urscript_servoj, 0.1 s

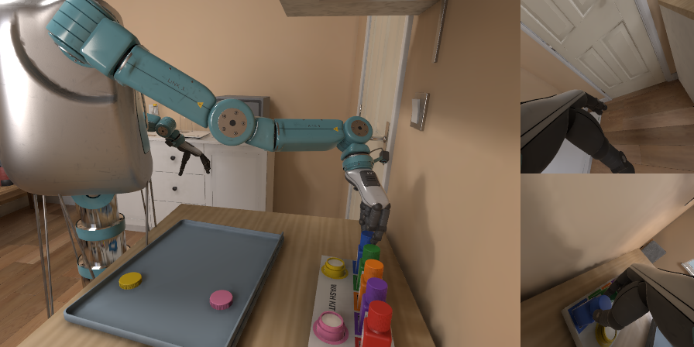R joints 56 11 4 37 -33 -92 94, 558 -457 115, 0 0 -100, -26 -97 0, 14, tips 15 26 124, 15 67 125, 7 45 62. L joints -25 52 -4 117 21 -44 35, 336 368 43, 0 0 -100, -100 0 0, 96, tips 15 12 123, 21 -106 124, 4 -106 125. Torso joints 381. Base. Camera 111 -915 419, 37 89 -28, 93 -38 2
servoj([0.9790, 0.1884, 0.0635, 0.6457, -0.5779, -1.6078, 1.6378]) # right
rq_move(217) # right
set_thumb([0.015, 0.026, 0.124]) # right
set_index([0.015, 0.067, 0.125]) # right
set_middle([0.007, 0.045, 0.062]) # right
servoj([-0.4302, 0.9016, -0.0754, 2.0470, 0.3655, -0.7751, 0.6108]) # left
rq_move(0) # left
set_thumb([0.015, 0.012, 0.123]) # left
set_index([0.021, -0.106, 0.124]) # left
set_middle([0.004, -0.106, 0.125]) # left
set_torso([0.381])
set_base([0.000, 0.000, 0.0000])

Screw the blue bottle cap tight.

servoj([0.9744, 0.1890, 0.0626, 0.6544, -0.5760, -1.6082, 1.6305]) # right
rq_move(255) # right
set_thumb([0.016, 0.031, 0.124]) # right
set_index([0.016, 0.062, 0.125]) # right
set_base([0.000, 0.000, 0.0002])
